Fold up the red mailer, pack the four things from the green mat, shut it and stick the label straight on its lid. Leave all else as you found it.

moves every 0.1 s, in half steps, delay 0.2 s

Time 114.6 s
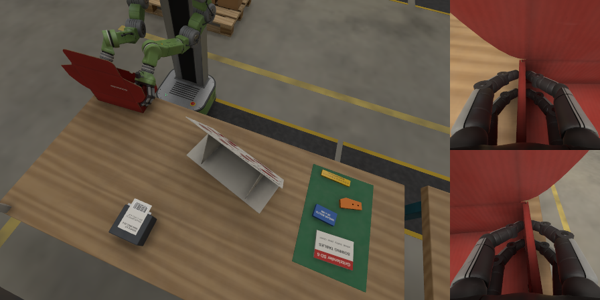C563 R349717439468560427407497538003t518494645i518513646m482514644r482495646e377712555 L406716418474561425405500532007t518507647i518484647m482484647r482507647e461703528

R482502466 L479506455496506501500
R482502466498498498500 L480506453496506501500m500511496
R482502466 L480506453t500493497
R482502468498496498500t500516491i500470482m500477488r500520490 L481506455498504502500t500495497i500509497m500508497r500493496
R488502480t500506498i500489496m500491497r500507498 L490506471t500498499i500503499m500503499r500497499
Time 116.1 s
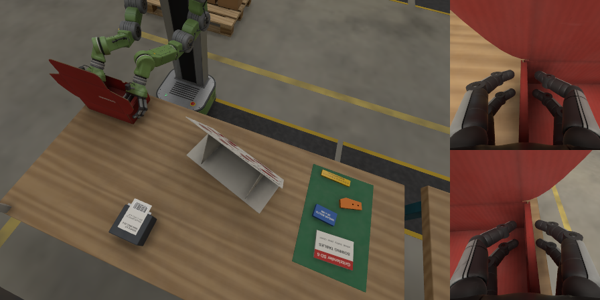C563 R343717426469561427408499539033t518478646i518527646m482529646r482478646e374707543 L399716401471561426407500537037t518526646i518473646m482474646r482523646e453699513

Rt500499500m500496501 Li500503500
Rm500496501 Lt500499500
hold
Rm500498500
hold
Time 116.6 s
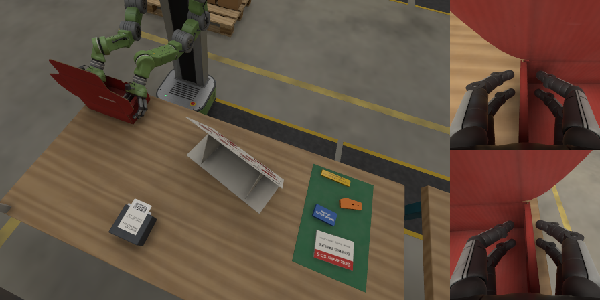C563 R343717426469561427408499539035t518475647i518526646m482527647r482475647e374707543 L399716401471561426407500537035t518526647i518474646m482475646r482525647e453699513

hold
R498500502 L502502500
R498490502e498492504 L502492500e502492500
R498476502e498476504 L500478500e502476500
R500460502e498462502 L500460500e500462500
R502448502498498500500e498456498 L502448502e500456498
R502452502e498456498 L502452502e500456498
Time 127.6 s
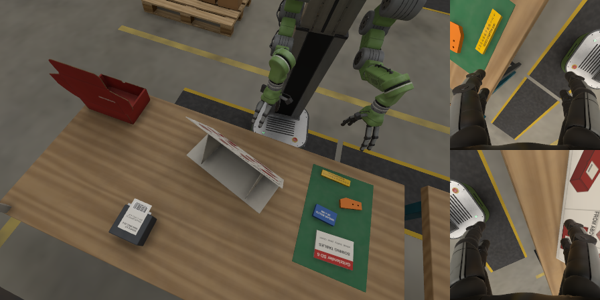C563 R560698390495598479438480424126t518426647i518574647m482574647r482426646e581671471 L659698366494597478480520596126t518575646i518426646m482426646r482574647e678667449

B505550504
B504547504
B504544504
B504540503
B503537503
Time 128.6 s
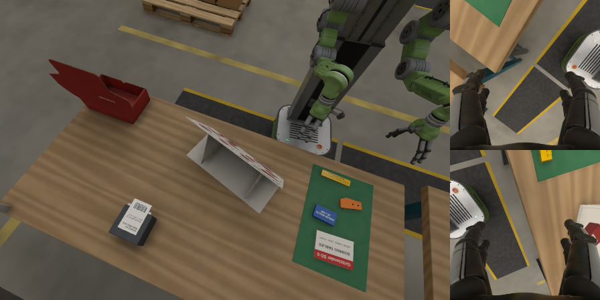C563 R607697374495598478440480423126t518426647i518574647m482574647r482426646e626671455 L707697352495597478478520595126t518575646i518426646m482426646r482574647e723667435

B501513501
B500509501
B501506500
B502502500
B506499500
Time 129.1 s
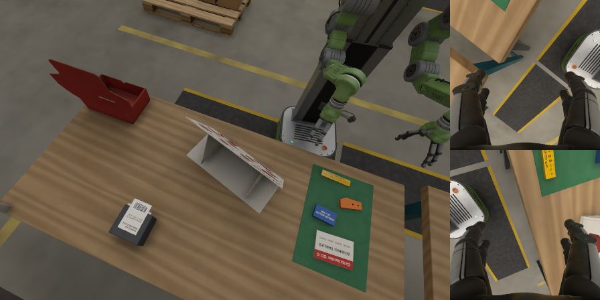C563 R616698371495598479440480422126t518426647i518574647m482574647r482426646e634671452 L716698349495597478477520595126t518575646i518426646m482426646r482574647e732667433

B514497500
B524496500
B532494500
B539493500
B546492500
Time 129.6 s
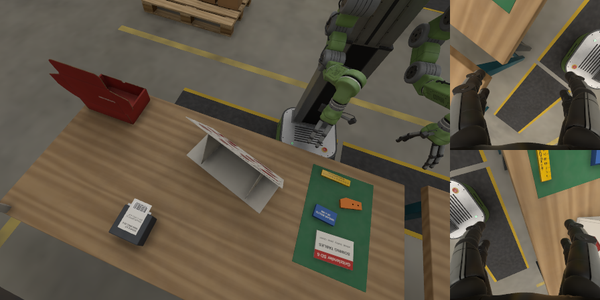C563 R614697367495597478440480423126t518426647i518574647m482574647r482426646e633671447 L714697345495597478477521595126t518575646i518426646m482426646r482574647e730667428

B551491500
B555490501
B558489501
B560489500
B560489500
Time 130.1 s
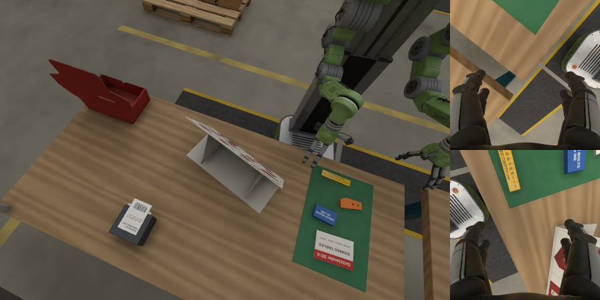C563 R605698343495598478440480422126t518426647i518574647m482574647r482426646e623671424 L705697321495597478477520595126t518575646i518426646m482426646r482574647e721667405

B559490500
B556490500
B552491500
B547492500
B541493500
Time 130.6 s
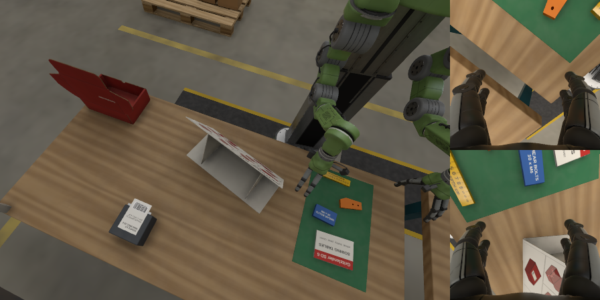C563 R593698313496598479440480422126t518426647i518574647m482574647r482426646e611671395 L693698292495597478477520595126t518575646i518426646m482426646r482574647e709667376

B534494500
B526495500
B518496500
B508498500
hold
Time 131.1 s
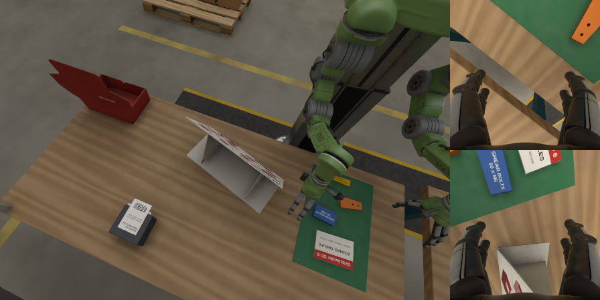C563 R584699294496598479440481422126t518426647i518574647m482574647r482426646e604671377 L684698272496598478477520595126t518575646i518426646m482426646r482574647e702667358

hold
hold
hold
hold
hold
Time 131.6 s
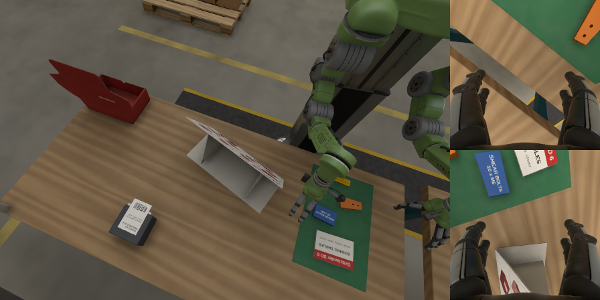C563 R584697293495597478440480422126t518426647i518574647m482574647r482426646e603671375 L685697272495597478477520595126t518575646i518426646m482426646r482574647e701667356

hold
hold
R504500500t500504500i500496500m500496500r500504500 L459500491504510499500t500495500i500504500m500504500r500496500
R506500499500500502500t500510500i500490500m500490500r500510500 L414502477506520497500t500495502i500505502m500505502r500495502
R504502497t500512500i500488500m500488500r500512500 L391502470509526495500t500492502i500511503m500511503r500490503
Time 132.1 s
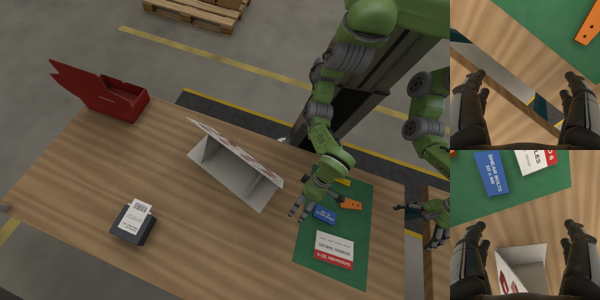C563 R584698293496598478440480422126t518426647i518574647m482574647r482426646e603671375 L684697271495597478477520595126t518575646i518426646m482426646r482574647e701667356

Rt500510500i500489500m500489500r500511500 L393502473509526495500t500500501i500501500m500501500r500500499
Rt500507500i500489500m500489500r500511500 L392500475508528497500t500498501i500505501m500505501r500496501
Rt500505500i500489500m500489500r500512500 L394498475508526497500t500502499i500497498m500496498r500504498
Rt500505500i500489500m500489500r500512500 L394498475508526497500t500499500i500501500m500501500r500499500e431470425
Rt500506500i500489500m500489500r500511500 L393498473506526497500t500495500i500507501m500507501r500493501
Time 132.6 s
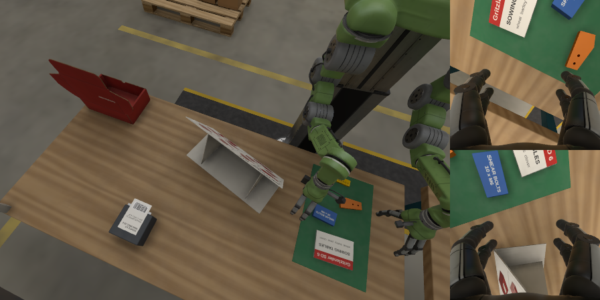C563 R584698292495598478440480422102t518440647i518559647m482559647r482441647e604671375 L658698265496599487498513599120t518569648i518433648m482433648r482567648e691661341

Rt500507500i500496500m500496500r500505500 L393500473506526497500t500501499i500498499m500498499r500502499
Rt500508500i500496500m500496500r500504500 L393498473508526497500
Rt500503500i500499500m500499500r500501500 L394500475508526497500i500494498
Rt500503500i500487499m500487499r500513499 L402498476506526499500
Rt500499500i500499500m500498500r500501500 L439498486502516500500
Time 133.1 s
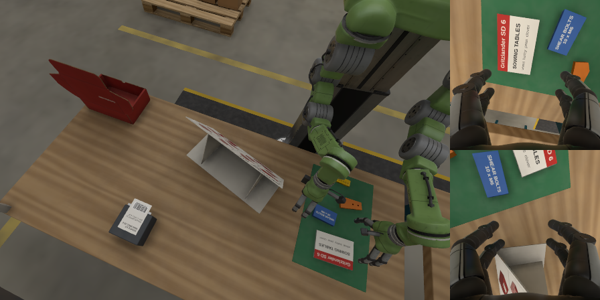C563 R584698292495597478440479422081t518450647i518547647m482547647r482454647e604671375 L630698257499600497522504598118t518568647i518434648m482433648r482567647e673651324

Rt500501500i500499500m500499500r500501500
Rt500504500i500505500m500505500r500495500
Rr500497500
hold
hold
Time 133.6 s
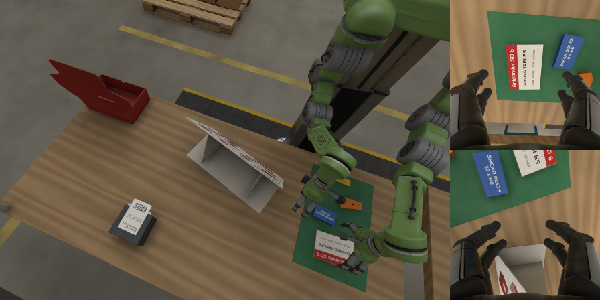C563 R584698292495597478440480422074t518453647i518543647m482543647r482458647e604671375 L616697254500600500533500594123t518570647i518431647m482431647r482570647e663643317

R502502502 L501502504
R504502502
hold
hold
hold
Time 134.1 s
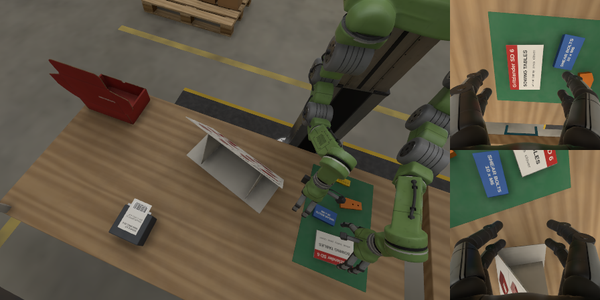C563 R585698292495597478440480422073t518456647i518544647m482544646r482456647e604671375 L616698254500600500533500594123t518570647i518431647m482431647r482570647e663644317

L510542501500498500500
L514584498500496500500
L516600498500496500500
L512588497500496500500
L510568501
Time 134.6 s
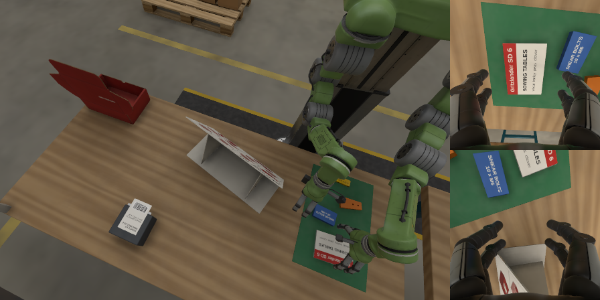C563 R585698292495597478440480422073t518456647i518544647m482544646r482456647e604671375 L617708253500600500531500595123t518570647i518431646m482431647r482570647e664647317

L508548503
L505536505
L505532505
L505522507
hold
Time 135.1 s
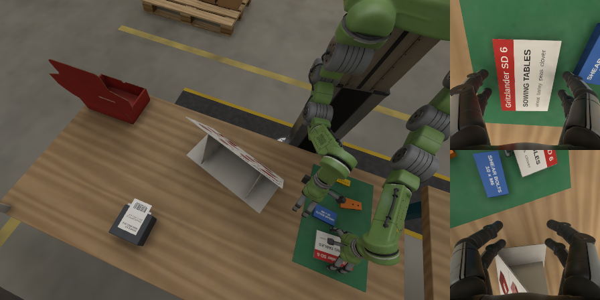C563 R585698292495597478440480422073t518456647i518544647m482544646r482456647e604671375 L618723252500600501530499595123t518570647i518431646m482431647r482570647e664653316

hold
Lt500496500i500503500m500503500r500497500
Lt500494500i500506500m500505500r500495500
hold
Lt500496500i500506500m500506500r500495500
Li500506500m500506500r500495500
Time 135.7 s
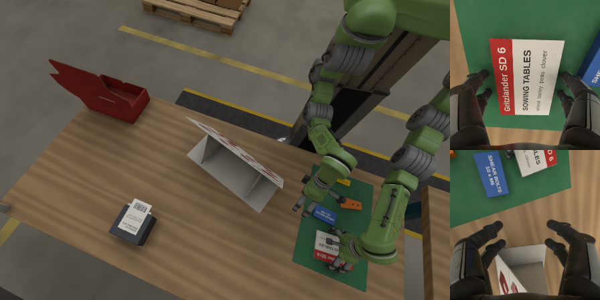C563 R585698292495597478440480422073t518456647i518544647m482544646r482456647e604671375 L618725252500600500530500595116t518566647i518433646m482433646r482567647e664654316

Lt500498500i500507500m500506500r500495500
L505502505t500498500i500507500m500507500r500494500
Lt500497500i500507500m500507500r500494500
Lt500497500i500507501m500507501r500494501
Lt500497500i500508501m500507501r500499501
Lt500501500i500503501m500507501
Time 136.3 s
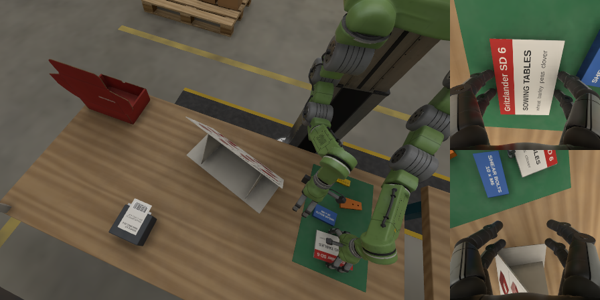C563 R585698292495597478440480422073t518456647i518544647m482544646r482456647e604671375 L618725252500600500530500595104t518562647i518441646m482440646r482561646e664654316

Lt500500501i500503501m500503501r500497501
Lt500495501i500508501m500507501r500491501
Lt500490501i500514501m500513501r500485501
Lt500489501i500518501m500518501r500482501
Li500519501
Lm500518501
Li500518501
Li500517501m500517501
L505500507r500483502
L505488507
L505470505
L504436502e491474491
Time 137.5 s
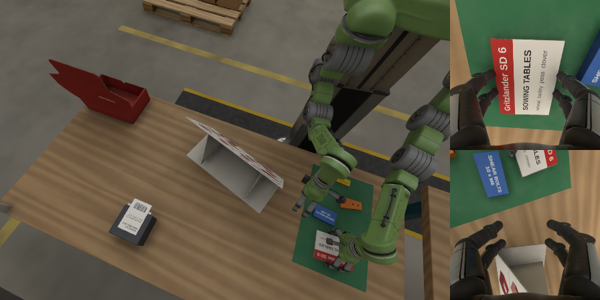C563 R585698292495597478440480422073t518456647i518544647m482544646r482456647e604671375 L618725252500600500530500595100t518560647i518444646m482443646r482560646e664655317

R510500501 L505410505
R543498493508494499500 L511398507500498502500
R581498484516490498500 L521400509500496504500
R601498478520486498500 L553424515499488506500
R603500478521486496500 L584450522499480510500
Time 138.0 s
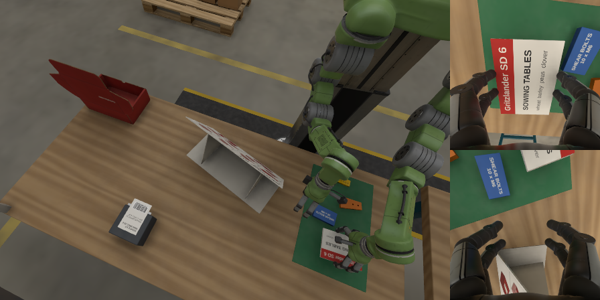C563 R588698292496598480441482421073t518456647i518545647m482544646r482456647e604670374 L619708253499600499530501595100t518560647i518444646m482444647r482560647e665650318

R603498478519486496500 L604478527498476514500e564530534
R597496482517488496500e511478463 L607490529498476516500e568538539
R562498489510492497500e513480457 L609500530498474516500e534522516
L609502532500474514500
R502502502 L609502532498474516500
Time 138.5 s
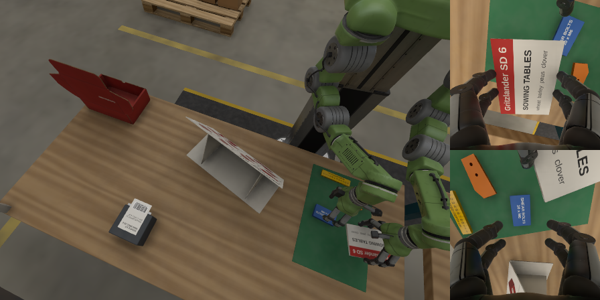C563 R614697286499600497451497413073t518456647i518545647m482544646r482456647e610660361 L638695257489599495514506599100t518560647i518444646m482444647r482560647e681654328

R500502504500500500500 L611502532498474516500
L611500530498474516500
L611500530498474516500
L611500530498474516500e535520543
L603500529498476514500e528524534
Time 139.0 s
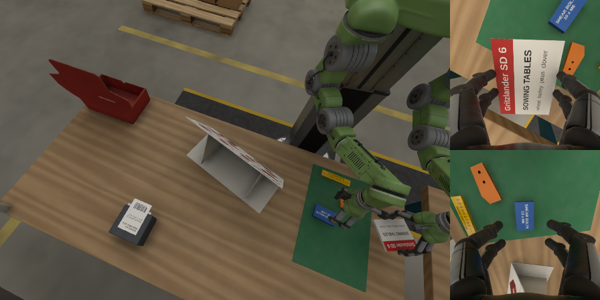C563 R616697285500600500452500412073t518456647i518545647m482544646r482456647e611658359 L665695264476597489489509599100t518560647i518444646m482444647r482560647e697661343

L566502518499486508500e515516512
L527502507500494502500
hold
hold
hold
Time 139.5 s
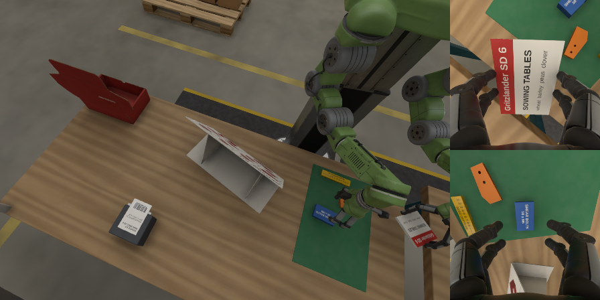C563 R616697285500600500452500412073t518456647i518545647m482544646r482456647e611659359 L684694269469593483473509596100t518560647i518444646m482444647r482560647e704665353

hold
R503500504 L506500503
R505500505
hold
hold
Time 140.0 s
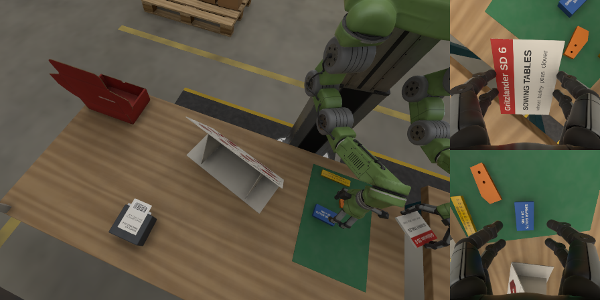C563 R616697285500600500452500412073t518456647i518545647m482544646r482456647e611659359 L685695269470594483473509596100t518560647i518444646m482444647r482560647e704665352

hold
R503544504 L504502502
R505584505500498500500e495538507
R505600505
R503586504498498500500
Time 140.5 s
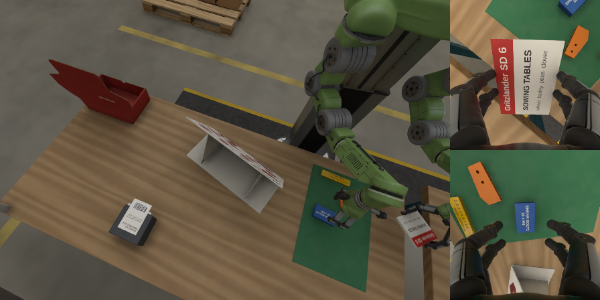C563 R617703286500600500452500412073t518456647i518545647m482544646r482456647e611661360 L685695269470594483473509596100t518560647i518444646m482444647r482560647e704665352

R503568504498498500500
R501548504
R504538502
R504534502
R502522502
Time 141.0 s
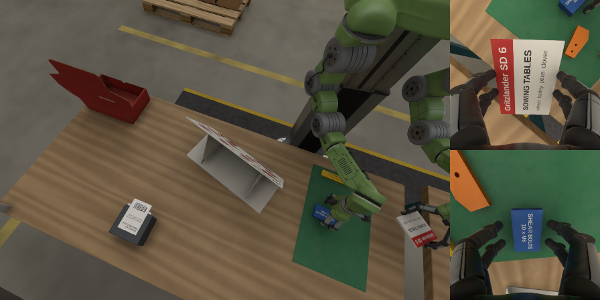C563 R617721286500600500454500411073t518456647i518545647m482544646r482456647e611670363 L685695269470594483473509596100t518560647i518444646m482444647r482560647e704665352

hold
R502504502
Rt500502500i500497500m500497500r500503500
Rt500505500i500495500m500495500r500505500
hold
Rt500505500i500495500m500495500
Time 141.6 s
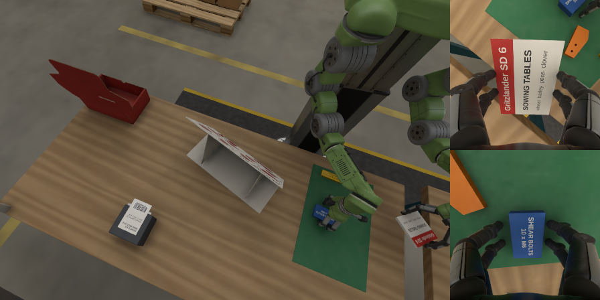C563 R617724286500600500454500411071t518457647i518544646m482544646r482456646e610671363 L685695269470594483473509596100t518560647i518444646m482444647r482560647e704665352

Rt500505500i500495500m500495500r500505500
Rt500505500i500495500m500495500r500505500
Rt500505500i500495500m500495500r500505500
Rt500505499i500495500m500495500r500505500
Rt500505500i500495500m500499500r500505500
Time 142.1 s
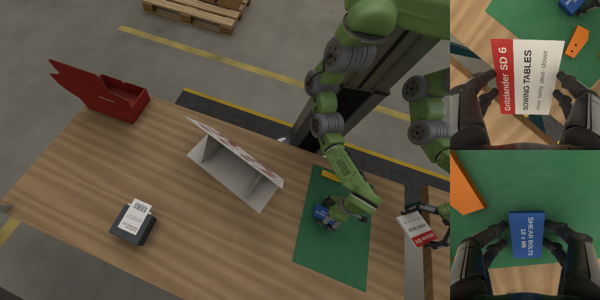C563 R617724286500600500454500411058t518465647i518539646m482538646r482458646e610671363 L685695269470594483473509596100t518560647i518444646m482444647r482560647e704665352

Rt500505500i500495500r500505500
Rt500499500i500499500m500501500r500505500
Rt500499500r500505500
Rr500505500
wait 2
Rr500505500
Ri500499500
Rr500505500
hold
Rr500505500
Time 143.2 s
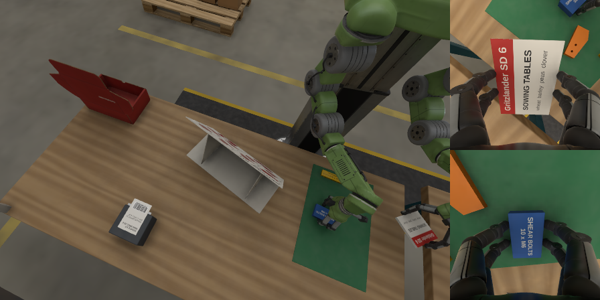C563 R617724286500600500454500411054t518467647i518538647m482538647r482464647e610671363 L685695269470594483473509596100t518560647i518444646m482444647r482560647e704665352

Ri500499500
Rt500504499i500496499m500496499
Rt500507499i500490499m500490499r500509499
Rt500511498i500485498m500485498r500515498
Rm500487498r500515497
Rm500489498r500511498
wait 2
R502490502
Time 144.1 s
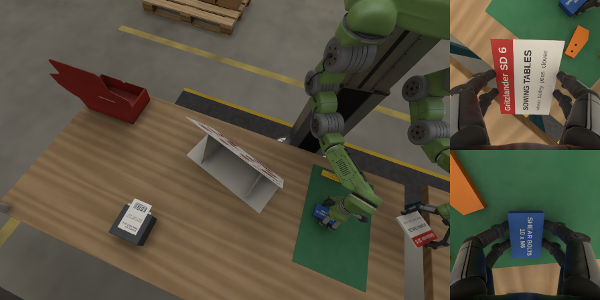C563 R617724286500600500454500411050t518469647i518535646m482535646r482468646e610671363 L685695269470594483473509596100t518560647i518444646m482444647r482560647e704665352

R502472502
R502440502
R501414504e498464482
R498400504
R488400503496502498500
R459420509491508491500
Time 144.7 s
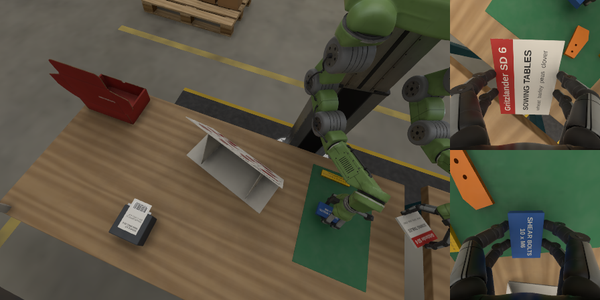C563 R617713286500600500454500411050t518469647i518535646m482535646r482468646e611667362 L685695269470594483473509596100t518560647i518444646m482444647r482560647e704665353

R428444513484514484500
R407470519480516479500
R399488520478516479500
R397496520478518479500
R403498518478518479500
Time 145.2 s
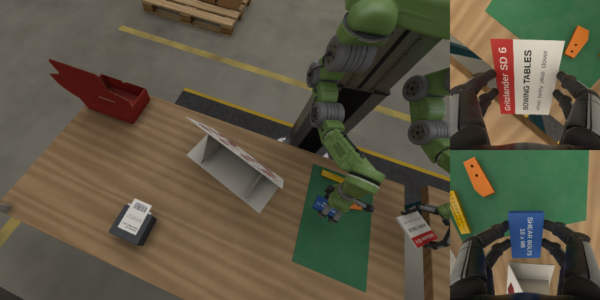C563 R604695288510599488446495416050t518469647i518535646m482535646r482468646e605661368 L685695269469594483473509596100t518560647i518444646m482444647r482560647e704665353

R440498513485510488500e477522505 Le497496490
R479500507494504497500
hold
hold
hold
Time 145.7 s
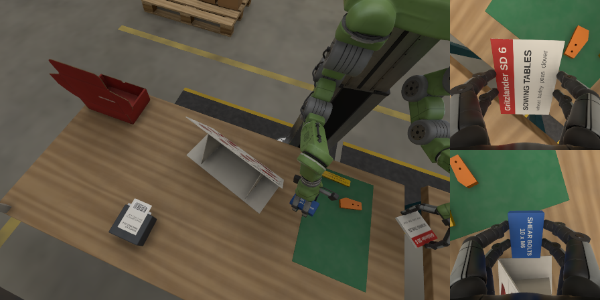C563 R584694291521594472437492423050t518469647i518535646m482535646r482468646e600666375 L685695269470594483473509596100t518560647i518444646m482444647r482560647e704665353

R504500502
B498500500
B491502500
B481504500
B470506500
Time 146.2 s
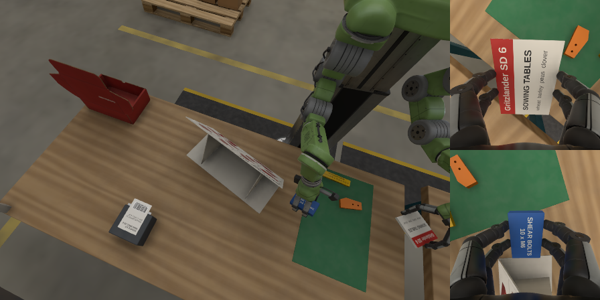C563 R585694291521594472436492423050t518469647i518535646m482535646r482468646e600666375 L685695269470594483473509596100t518560647i518444646m482444647r482560647e704665353

B461507500
B453509500
B443511498
B438511499
B435511500
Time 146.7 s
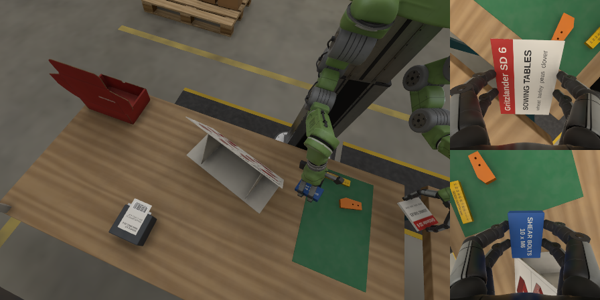C563 R593694306520594472437491423050t518469647i518535646m482535646r482468646e606666390 L693694285469594483472509596100t518560647i518444646m482444647r482560647e711665368

B433512500
B431513500
B431513500
B433512501
B437512501
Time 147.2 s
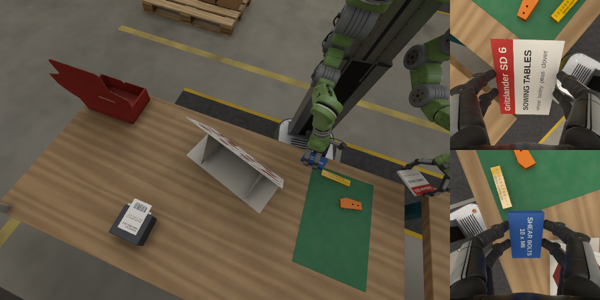C563 R604694339521594473436492423050t518469647i518535646m482535646r482468646e619666422 L704695317470594483473509596100t518560647i518444646m482444647r482560647e724665400

B441511500
Lm500516501r500481502 B448510500
B456508500
B465506500
B474505500
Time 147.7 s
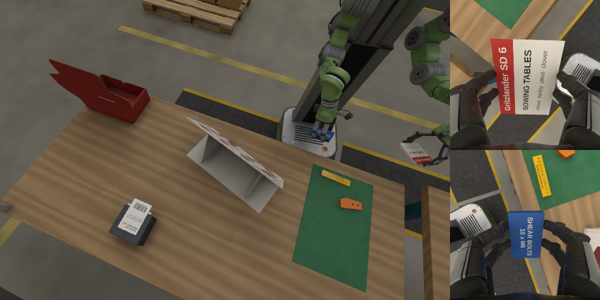C563 R618694369521594472437491423050t518469647i518535646m482535646r482468646e632666452 L718695348469594483473509596100t518560647i518444646m482444647r482560647e736665430

B484503500
hold
B500497499
B501494499
B501489499
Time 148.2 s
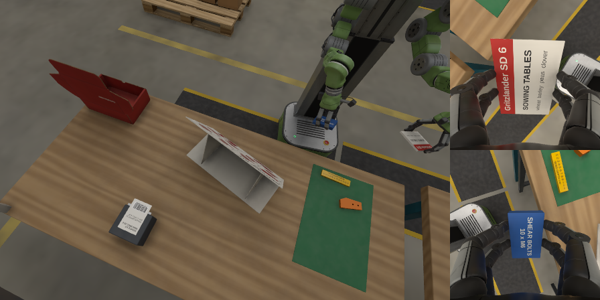C563 R624693382520594472437491423050t518469647i518535646m482535646r482468646e636666463 L724694360469593482473509596100t518560647i518444646m482444647r482560647e741665441

B500485499
L500498504500500500500 B500481499
L500500502 B499477498
B499473498
B499470497
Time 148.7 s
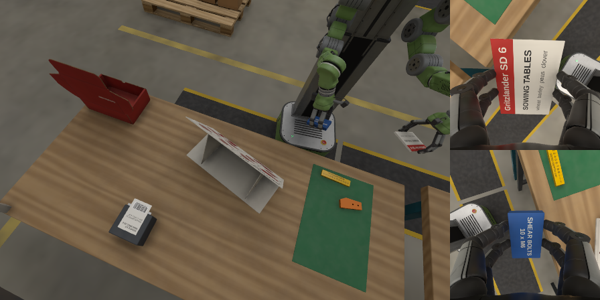C563 R616694382521594472436491423050t518469647i518535646m482535646r482468646e630666464 L716694360469594483473509596100t518560647i518444646m482444647r482560647e735665442

B500466497
B500462496
B500459497
B499456497
B498452497
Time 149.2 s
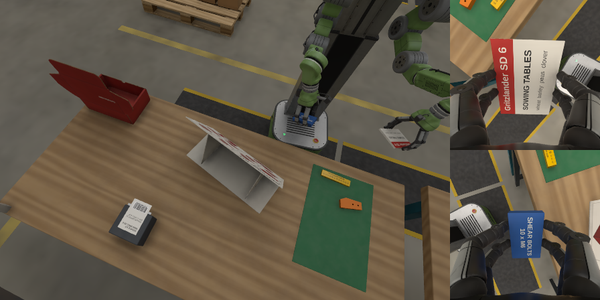C563 R599694386520594472436491424050t518469647i518535646m482535646r482468646e614666469 L699695364469594484474508596100t518560647i518444646m482444647r482560647e718665446

B497449496
B497447496
B497444496
B498441496
B498438495
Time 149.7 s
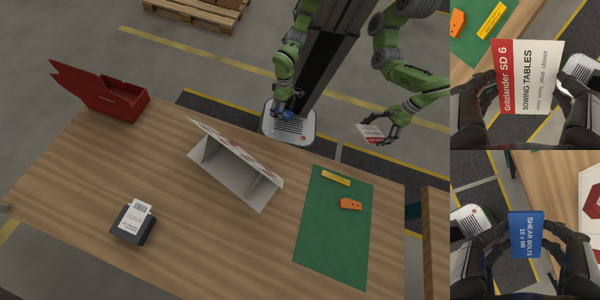C563 R573694393520594472435491425050t518469647i518535646m482535646r482468646e589666476 L672695369469594484475508597100t518560647i518444646m482444647r482560647e693665451

B498436495
B498434495
B498432495
B497431494
B497430494
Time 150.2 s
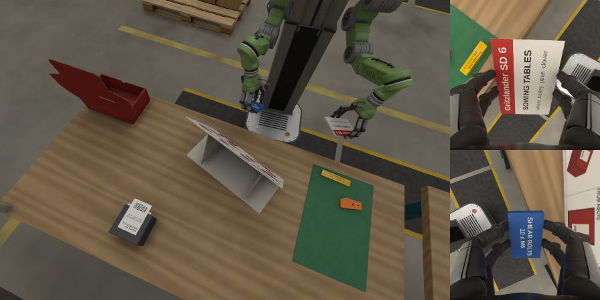C563 R540694403519594472433492426050t518469647i518535646m482535646r482468646e557666486 L639695377469594485477508597100t518560647i518444646m482444647r482560647e661665459

B498429494
B498427495
B498426495
B497426494
B497426494
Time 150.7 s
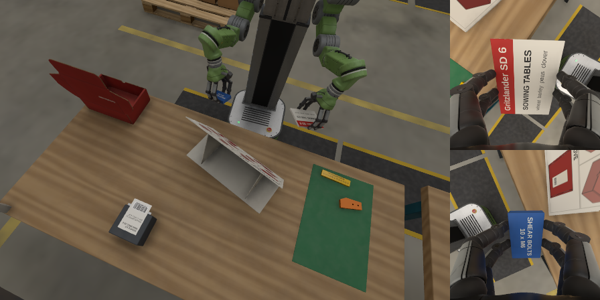C563 R502694416519594471432491427050t518469647i518535646m482535646r482468646e521666498 L600695388468594485479508597100t518560647i518444646m482444647r482560647e624665469

B498426494
B498426494
B498427494
B497427494
B498427494
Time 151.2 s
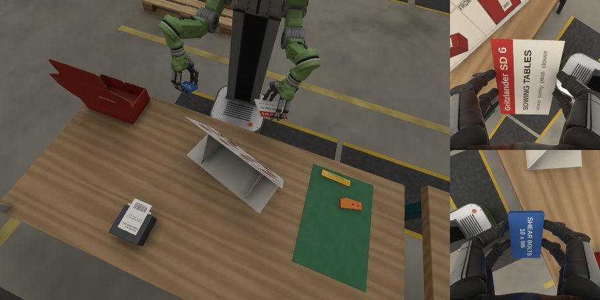C563 R462694430518594471430491429050t518469647i518535646m482535646r482468646e484666511 L560695400468594486481508598100t518560647i518444646m482444647r482560647e586665480

B498429495
B498430495
B497432495
B498434495
B498436495
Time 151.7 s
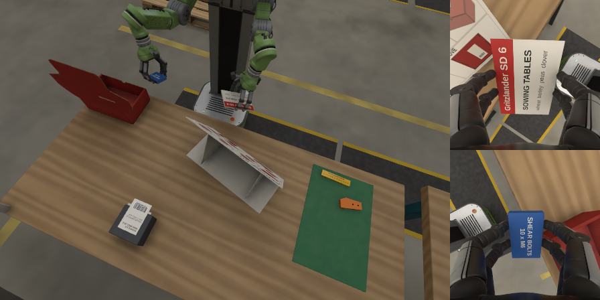C563 R425694444518594470429492430050t518469647i518535646m482535646r482468646e448666524 L522695411468594487483508598100t518560647i518444646m482444647r482560647e549665491

B498437495
B498440495
B498442495
B498445495
B498448496
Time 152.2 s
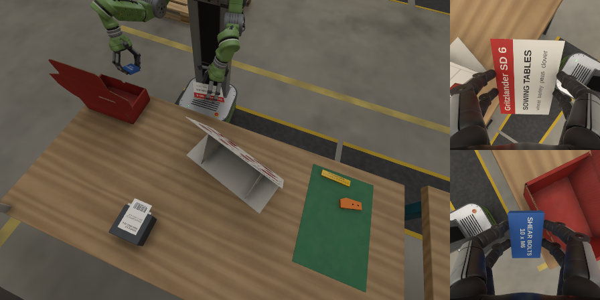C563 R392694457517594470428492432050t518469647i518535646m482535646r482468646e416666537 L488695423468594487485508598100t518560647i518444646m482444647r482560647e517665502

B499451496
B499454497
B499458497
B499461497
B499465497
